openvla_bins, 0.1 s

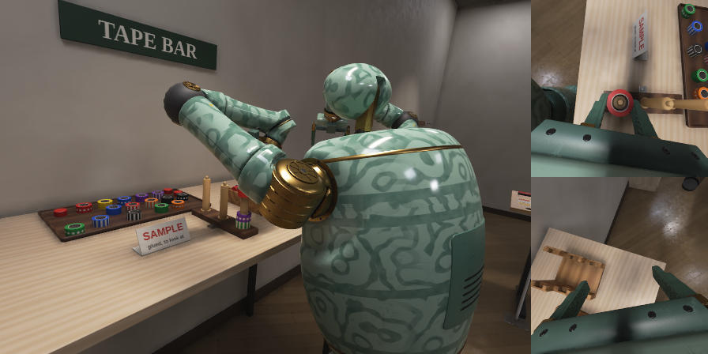R 250 -133 1136, 2 74 68, 98 11 -15, 110. L -52 36 795, -45 88 -12, -63 -22 74, 41. Base. Camera 345, 8 -97 -22

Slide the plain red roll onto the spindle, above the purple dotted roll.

128 128 128 128 128 128 255 128 138 131 128 128 128 85 128 128 128
